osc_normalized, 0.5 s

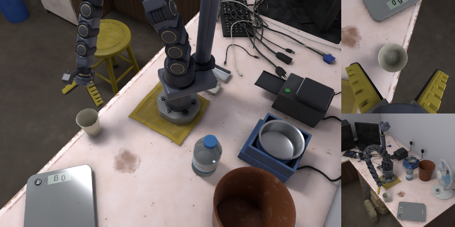R -26 -329 160, 42 -37 -83, -66 -76 0, 88. Camera 551 -205 872, -51 16 -84, 31 95 -1

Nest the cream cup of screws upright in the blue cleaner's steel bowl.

[0.044, 0.002, -0.114, 0.000, 0.000, 0.000, -0.84]
